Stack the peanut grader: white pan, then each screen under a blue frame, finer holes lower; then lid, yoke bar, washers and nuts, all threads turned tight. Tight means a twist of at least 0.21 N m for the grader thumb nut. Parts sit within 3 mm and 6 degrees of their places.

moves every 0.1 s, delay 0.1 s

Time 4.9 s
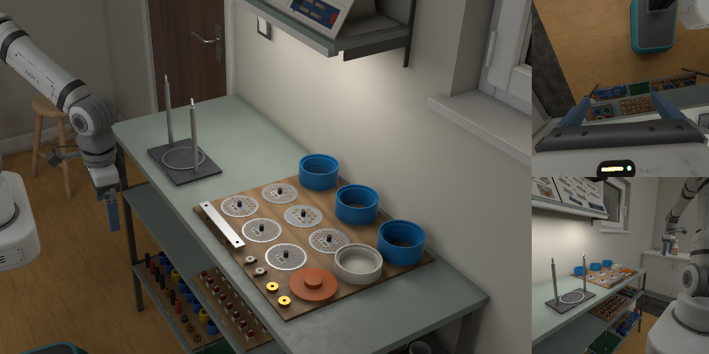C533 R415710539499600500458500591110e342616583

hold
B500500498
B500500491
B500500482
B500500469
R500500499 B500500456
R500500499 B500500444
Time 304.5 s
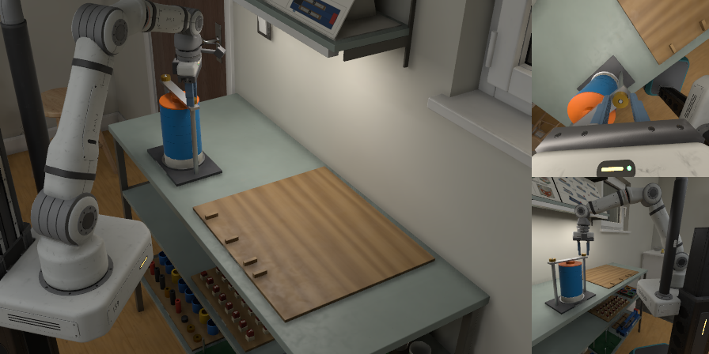C533 R448712674500600500502500400035e411628592

R500499500500441499500
R500500500501449500500
R500500500501470500500
hold
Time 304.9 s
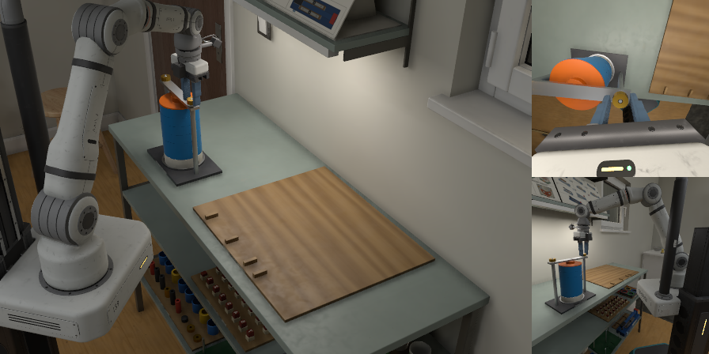C533 R448712674500600500576500435035e411627592

hold
R499500500500500500465
hold
hold
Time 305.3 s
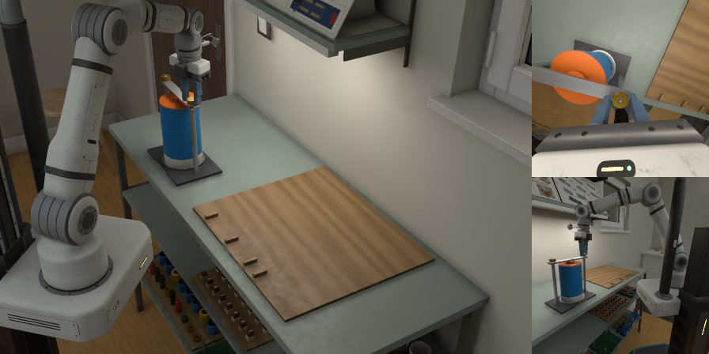C533 R448712674500600500578500438033e411627592

hold
hold
hold
R500500500500509500500
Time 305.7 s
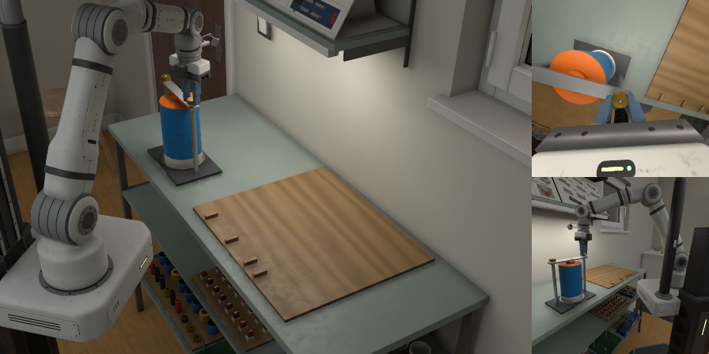C533 R448712673500600500578500438027e411627592

R500500500500530500500
R500500500500549501500
R500500500500558501500
R500500500500559501500
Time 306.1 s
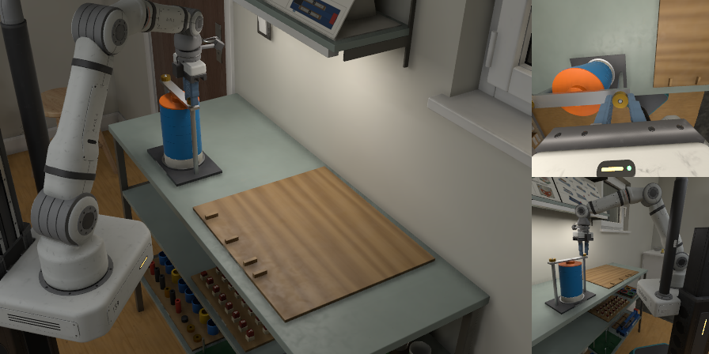C533 R448712674500600500533500406027e411627592

R500500500500559501500
R500500500500559501500
R500500500500559501500
R500500500500559501500
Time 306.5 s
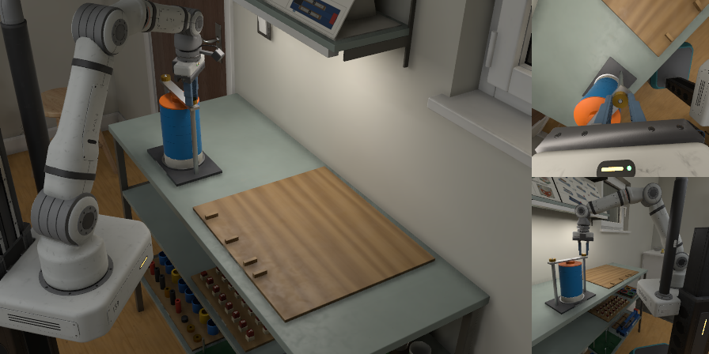C533 R448712674500600500454500411027e411627592

R500500500500560501500
R500500499499560501500
R500500499499559501500
R500500499500559501500
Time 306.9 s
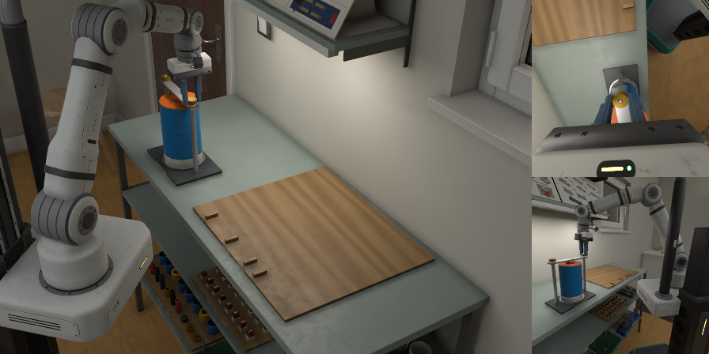C533 R448712674500600500407500464027e411627592

R500500499500559501500
R500500499500560501500
R499500499500560501500
R499500499500560502500
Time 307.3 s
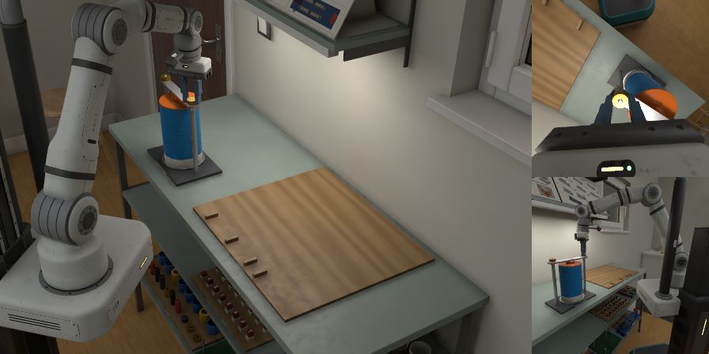C533 R448713674501600500410501544027e411627592

R499500499500559502500
R499500499500559501500
R499500500500559501500
R499500500501559501500
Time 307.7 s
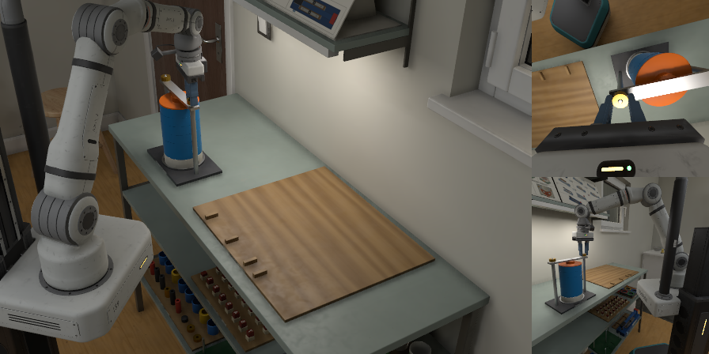C533 R448713674501600499481501598027e411628592

R499500500501560501500
R499500500501560501500
R499500500501559501500
R499500500500559501500
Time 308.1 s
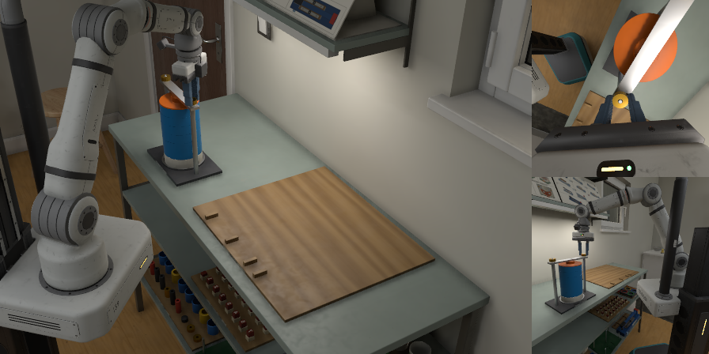C533 R448713674500600500551500586027e411628592

R499500500500560501500
R499500500500560501500
R499500500500559501500
R499500500500550501500
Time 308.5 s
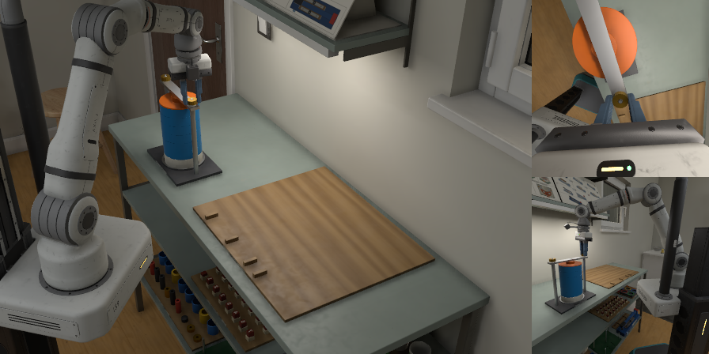C533 R448713673500600500599500511027e411627592

R500500500500530501500
hold
hold
hold
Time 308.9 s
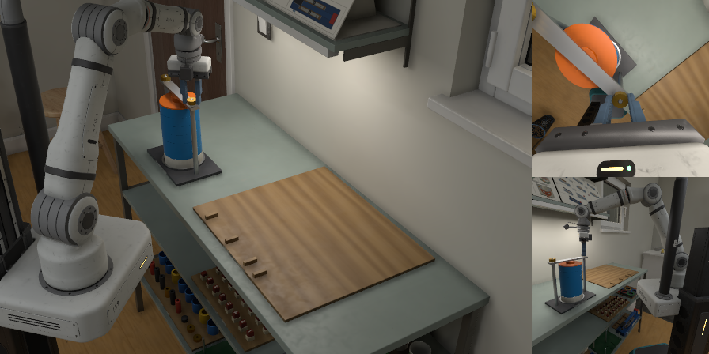C533 R448713673500600500599500485027e411628592

R500499500500500501510
R500499500500500500508
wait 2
R500500500500492501500
R500500500500471500500
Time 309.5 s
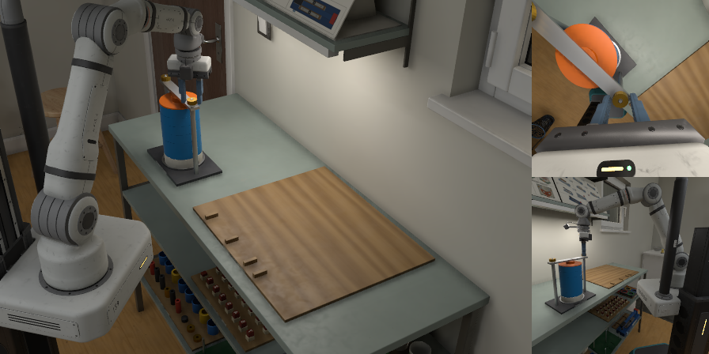C533 R448712673501600500599499485035e411627592

R500500500500451500500
R499500500500442500500
R500500500500441500500
R500500500500440499500
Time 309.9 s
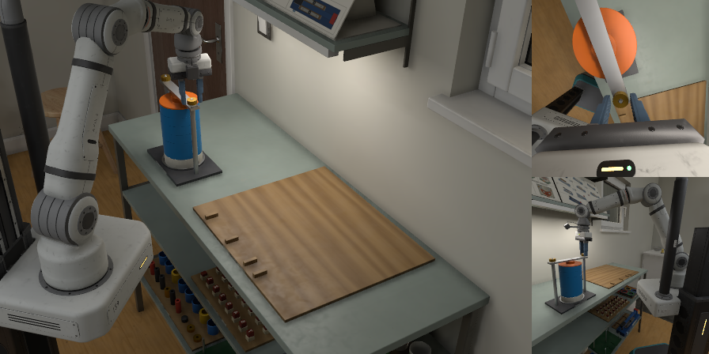C533 R448713674500600500592500540035e411628592

R500500500500440499500
R500500500500441500500
R500500500500441500500
R500500500500441500500
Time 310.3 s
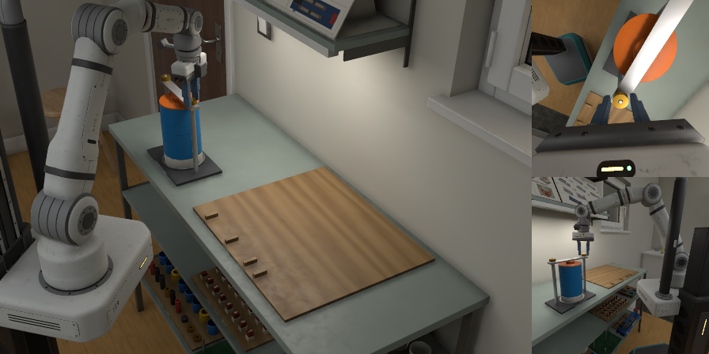C533 R448713674500600500533500594035e411628592

R500500500500440500500
R500500500500441500500
R500500500500441499500
R500499500500441499500
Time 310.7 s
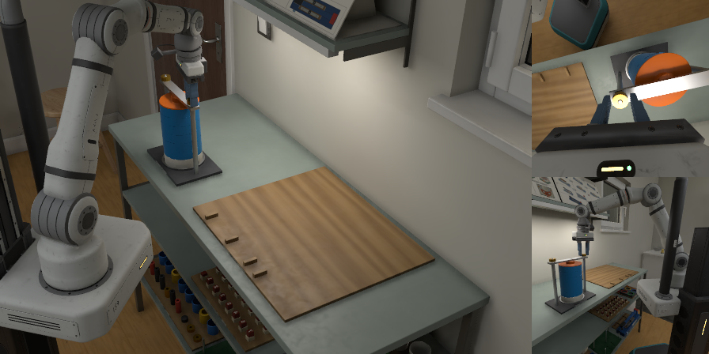C533 R448713674500600500445500583035e411628592

R500499500500440499500
R500500500500440500500
R500500499500441500500
R500500499500441500500
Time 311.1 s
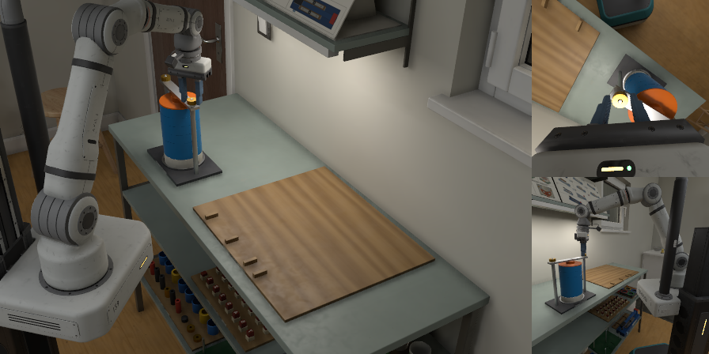C533 R448713674500600500401500516035e411628592

R500500500500441499500
R500500500500441499500
R500500500500441499500
R500499500500440500500
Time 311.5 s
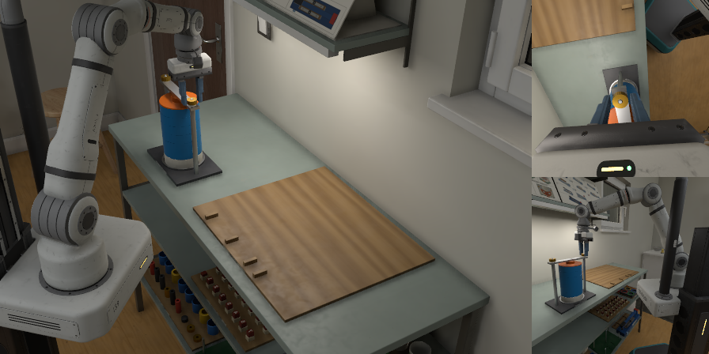C533 R448713674500600500415500447035e411628592

R500500500500440500500
R500500500500441500500
R500500500500441499500
R500499500501441499500
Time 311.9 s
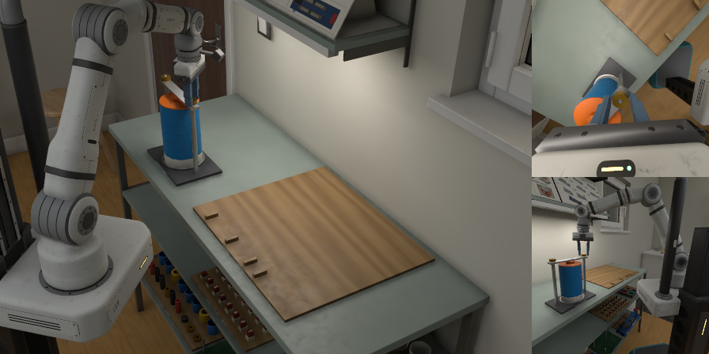C533 R448713674500600500481500402035e412628592

R500500500501441500500
R500500500500441500500
R500500500500449499500
R500500500500470499500
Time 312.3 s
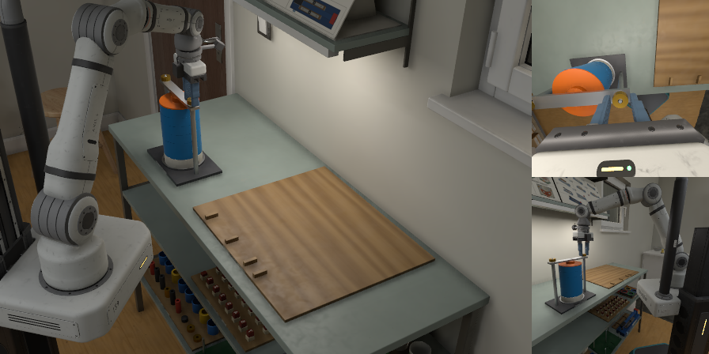C533 R448713674500600500559500419035e412628592

R500499499500489500500
R500500500
R500500500500500500465
hold
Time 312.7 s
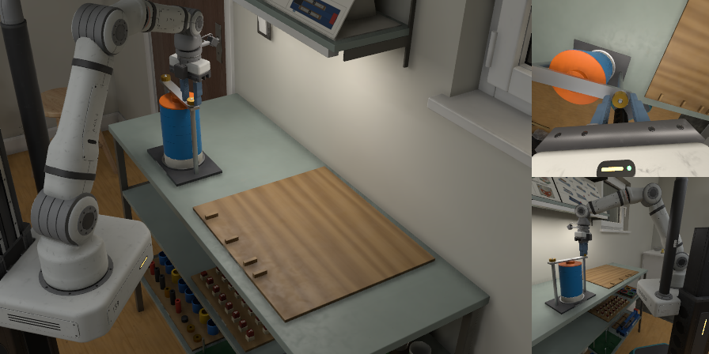C533 R448713674500600500578500438035e411628592

hold
hold
R500500500500509500500
R500500500500530501500
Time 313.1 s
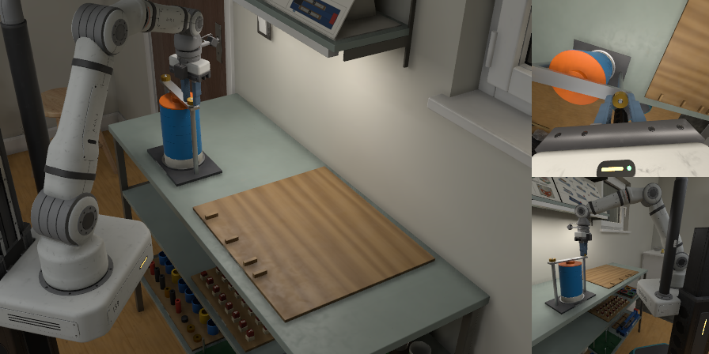C533 R448713674500600500578500438027e411627592

R500500500500549501500
R500500500500558501500
R500500500500559500500
R500500500500559501500
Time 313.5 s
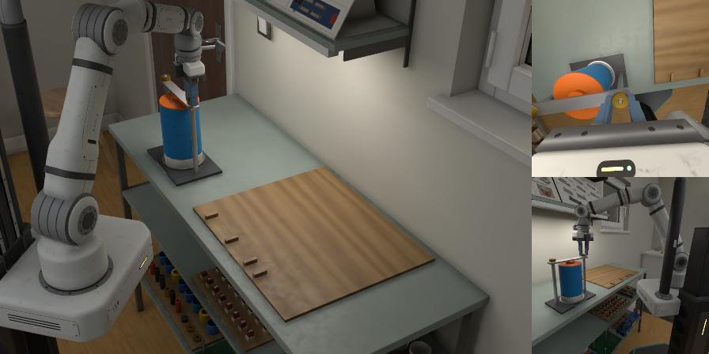C533 R448713674500600500533500406027e411628592

R500500500500559501500
R500500500500560501500
R500500500500560500500
R500500500500559500500
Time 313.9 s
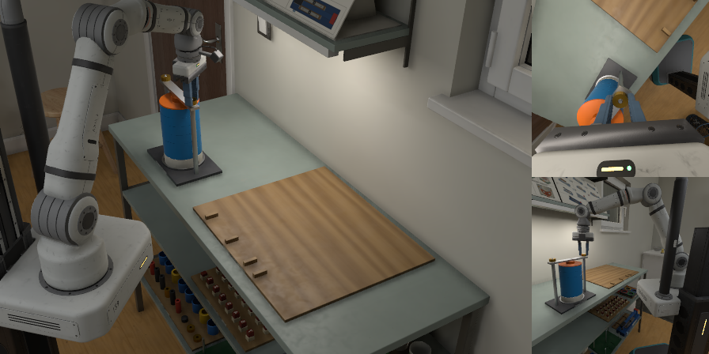C533 R448713674500600500454500411027e411628592

R500500500500559501500
R500500500500559501500
R500500500500560501500
R500500499500560501500
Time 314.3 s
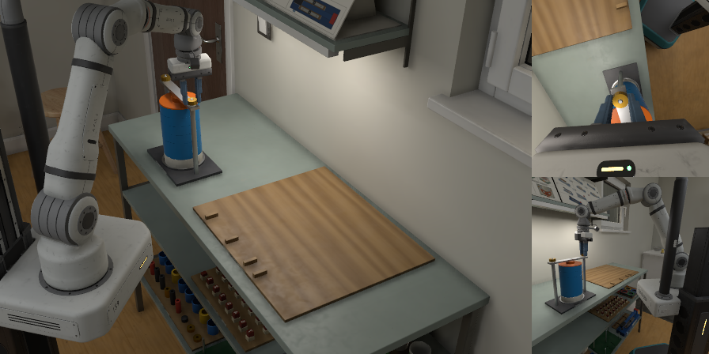C533 R448713674501600500401501484027e411627592

R500500499500560501500
R500500499500559501500
R499500499500559502500
R499500500500559502500
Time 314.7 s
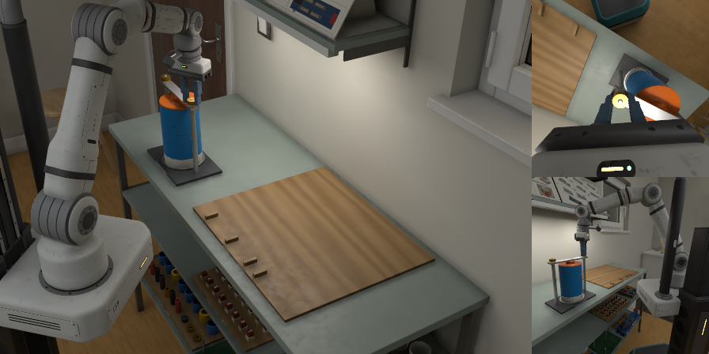C533 R448713674501600500421501561027e411627592

R499500500500560501500
R499500500501560501500
R499500500501559501500
R499500500501559501500
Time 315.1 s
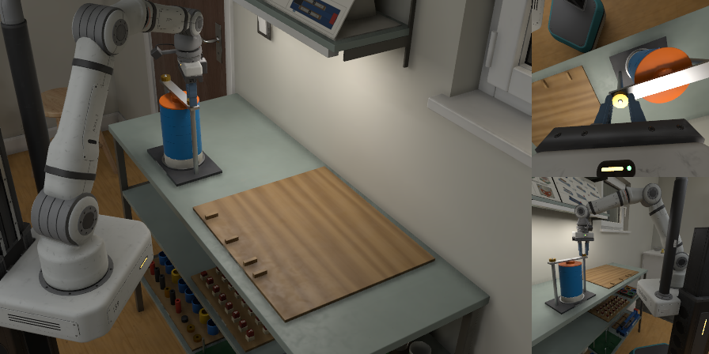C533 R448713674500600500482501598027e411628592

R499500500500559501500
R499500500500560501500
R499500500500560501500
R499500500500559501500
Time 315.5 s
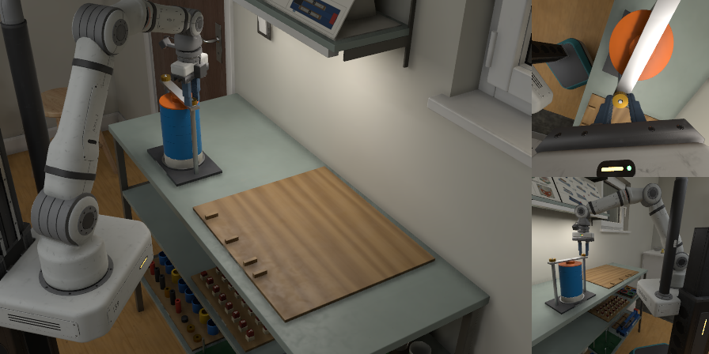C533 R448713674500600500559500581027e411628592

R499500500500559501500
R499500500500559501500
R499500500500551501500
R500500500500530501500
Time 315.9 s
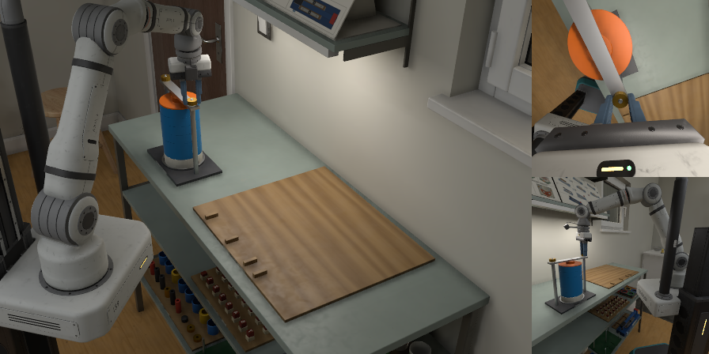C533 R448713673500600500599500512027e411628592

hold
hold
R500500500500500501510
R500500500500500500508
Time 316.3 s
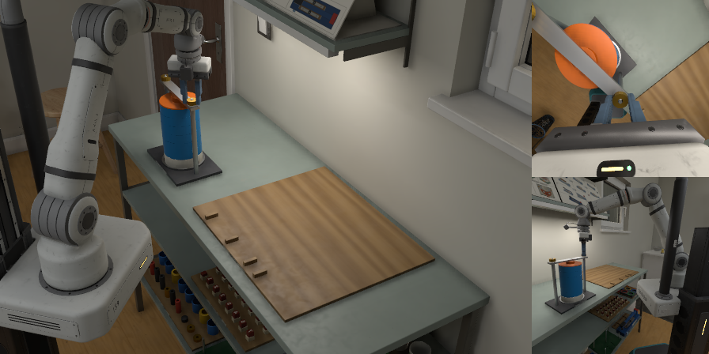C533 R448713673500600500599500485027e411628592

hold
hold
R500499500500499501500
R500499500500482500500
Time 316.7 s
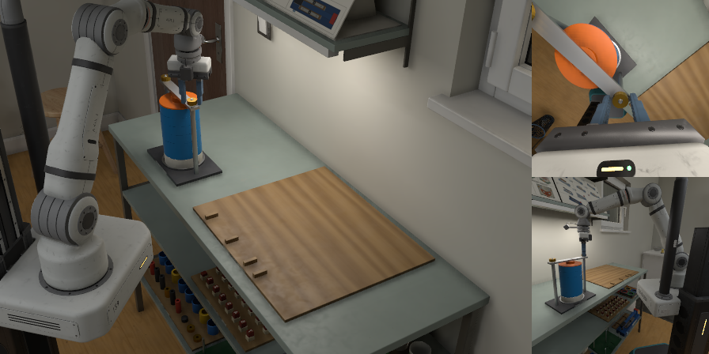C533 R448713674500600500599500485035e411628592

R500500500500460500500
R499500500500445500500
R500500500500441500500
R500500500500441499500
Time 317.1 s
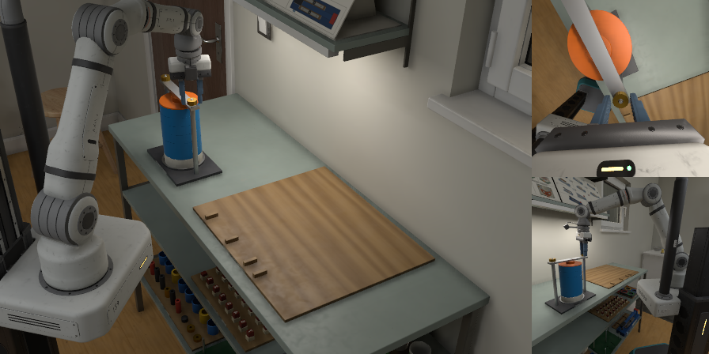C533 R448713674500600500595500530035e412628592

R500500500500441499500
R500500500500441500500
R500500500500441500500
R500500500500441500500
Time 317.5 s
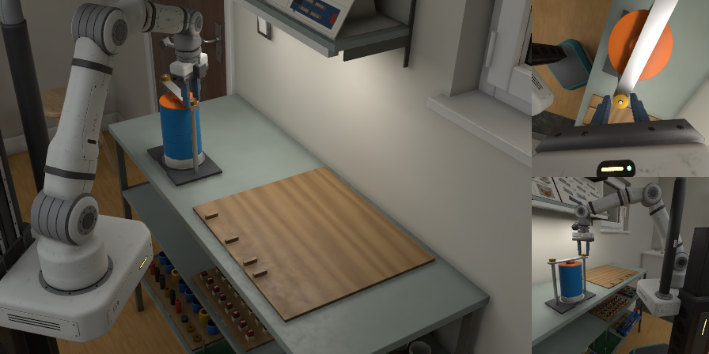C533 R448713674500600500534500594035e411628592

R500499500500441500500
R500499500500441500500
R500500500500441500500
R500500499500441499500
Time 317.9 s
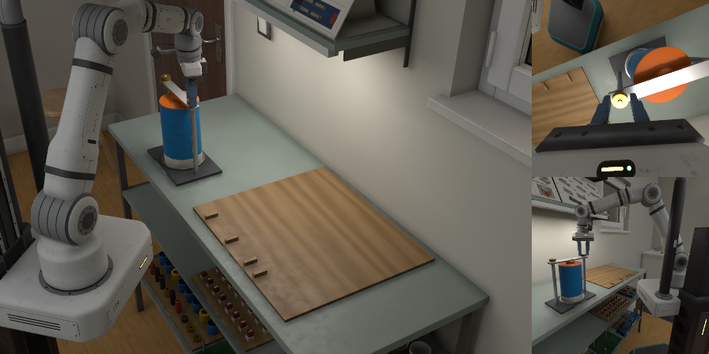C533 R448713674500600500464500593035e412628592

R500500500500441499500
R500500500500441500500
R500500500500442500500
R500500500500442500500
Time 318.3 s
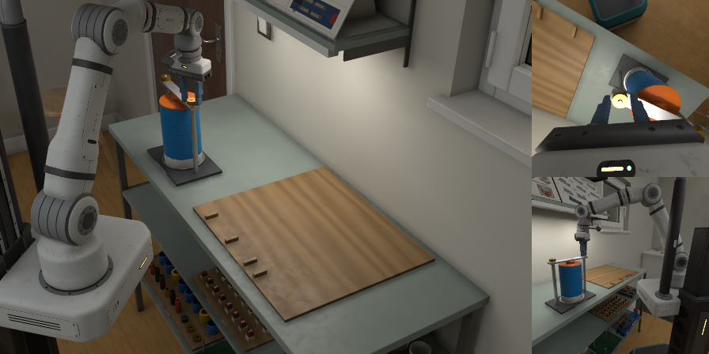C533 R448713674500600500407500537035e411628592

R500499500500441499500
R500500500500441499500
R500500500501441499500
R500500499500441500500
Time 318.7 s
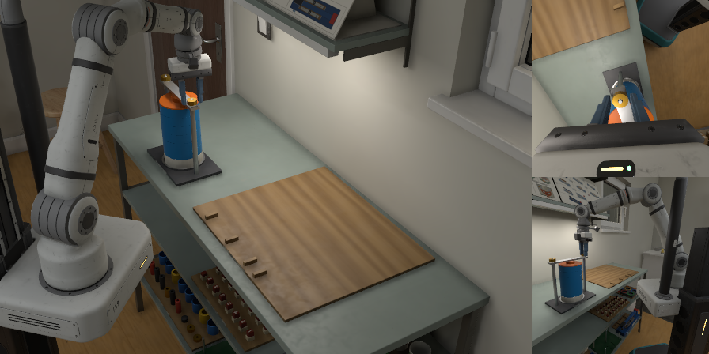C533 R448713674500600500409500458035e411628592

R500499500500441500500
R500500500500441500500
R500500500500441499500
R500500499500441499500
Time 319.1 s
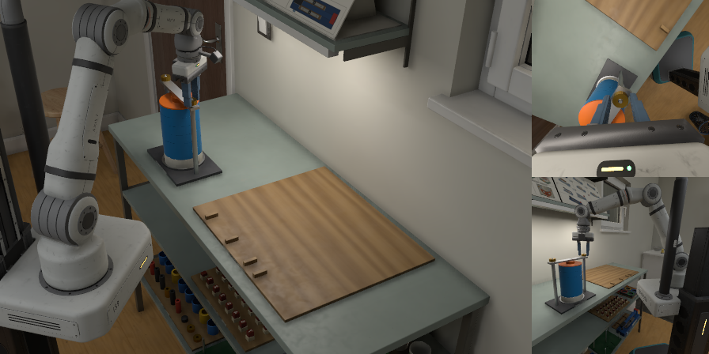C533 R448713674500600500468500405035e412628592

R500500500500441499500
R500500500500441500500
R500500500500443500500
R500499500500460500500
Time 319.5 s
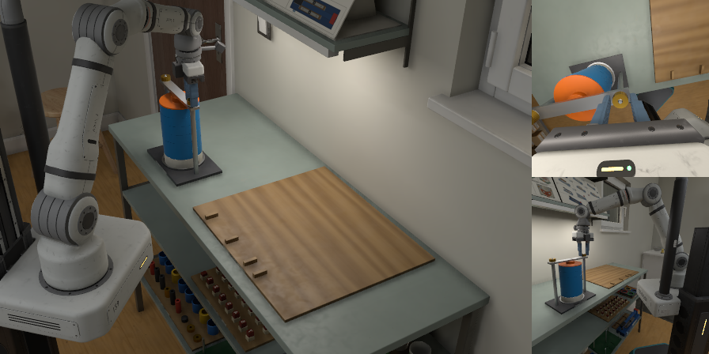C533 R448713674500600500548500412035e411628592

R500500500501481500500
hold
R500500500500500500465
hold
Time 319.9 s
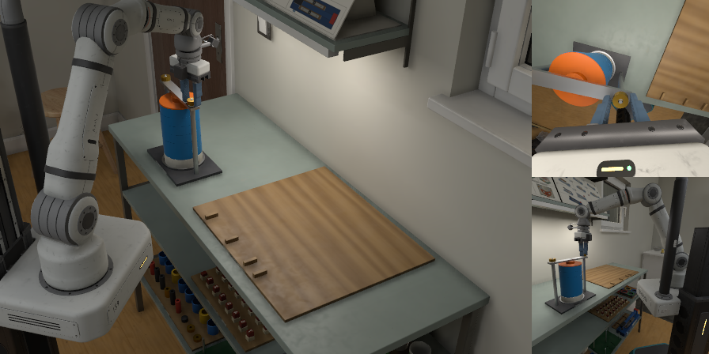C533 R448713674500600500576500435035e411628592

hold
hold
hold
hold
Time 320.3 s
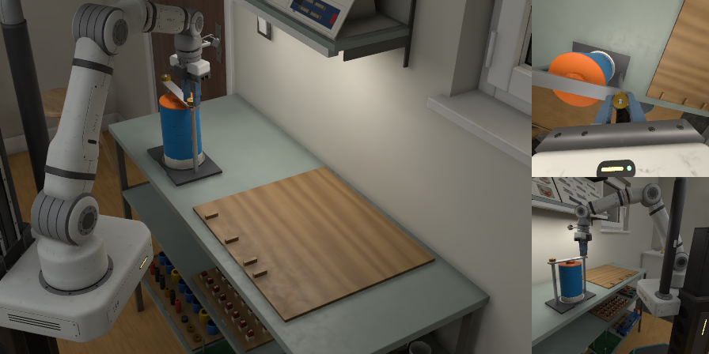C533 R448713674500600500576500435027e412628592

R500500500500502500500
R500500500500518500500
R500500500500539501500
R499500500500553501500
R499500500500557501500
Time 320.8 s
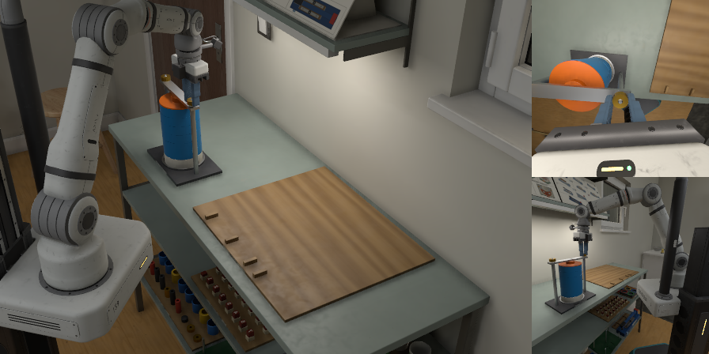C533 R448713674500600500557500418027e412628592

R499500500500557500500
R499500500500557500500
R499500500500557501500
R499500500500557501500
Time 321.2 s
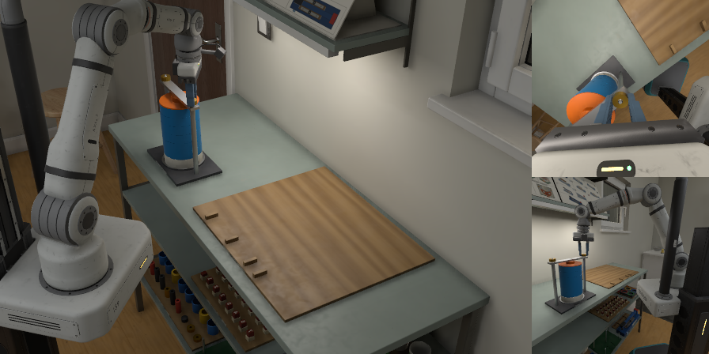C533 R448713674500600500482500402027e411628592

R499500500500557501500
R500500500500558501500
R500500500500558501500
R500500500500557501500
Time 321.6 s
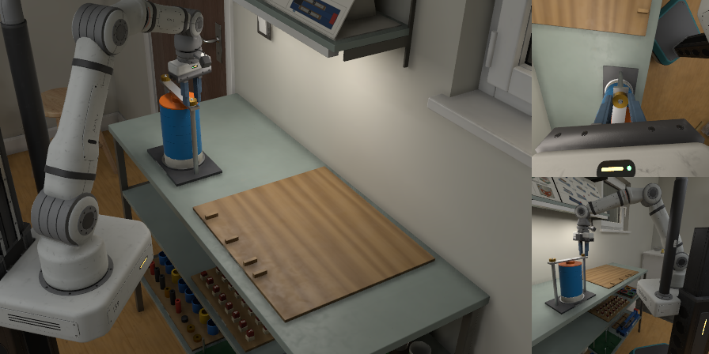C533 R448713674500600500417500444027e411628592

R500500500500557501500
R500500500500557501500
R500500500500558501500
R500500500500558501500
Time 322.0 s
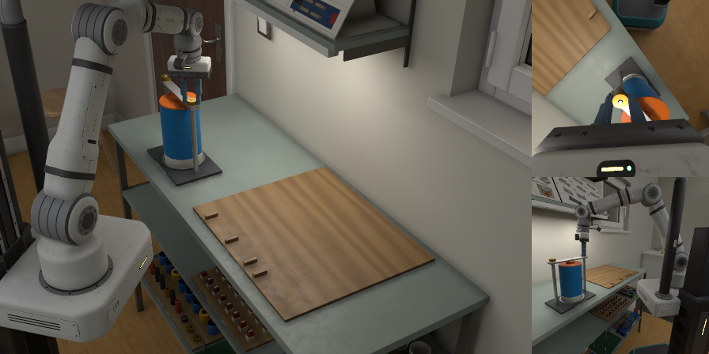C533 R448713674501600500402501519027e411628592

R500500500500557501500
R500500500501557501500
R500500500501557501500
R500500500501558501500
